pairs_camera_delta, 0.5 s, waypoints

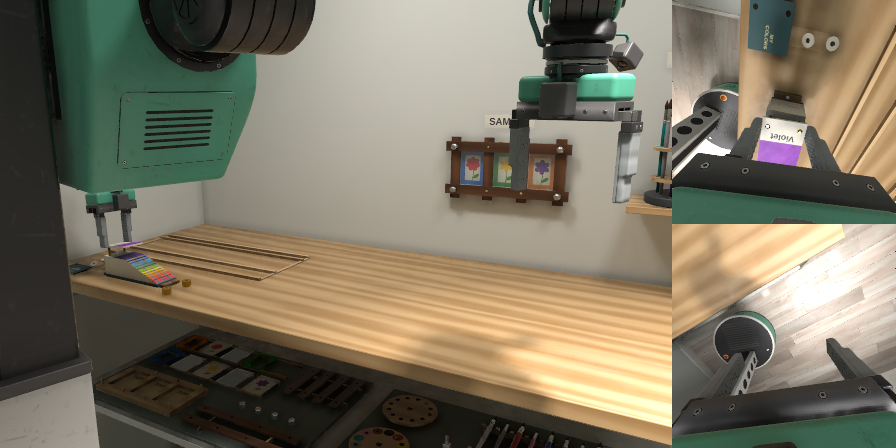R 262 -44 648, 1 98 22, 66 16 -73, 110. L -538 40 1398, 6 99 13, 50 -15 85, 57. Base. Camera 424, -1 -98 -22

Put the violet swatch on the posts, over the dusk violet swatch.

R: position x=+0 y=+0 z=+0 rotation rx=+0.1 ry=+0.0 rz=+0.0 | L: position x=+0 y=+12 z=+4 grip=-10 | base forward=+0 left=+0 turn_left=+0.0
